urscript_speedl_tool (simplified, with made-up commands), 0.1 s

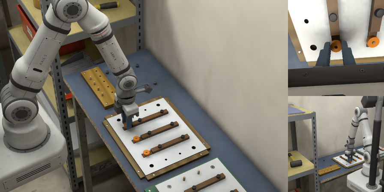R -63 1301 1281, 0 100 0, 48 0 -88, 21. Base. Camera 1344, 0 67 74, 100 0 0

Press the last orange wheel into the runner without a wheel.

speedl(in_tool([0.000, 0.000, 0.000, 0.00, 0.00, 0.00]), a=5)
rq_move(255)
set_base([0.000, 0.000, 0.00])
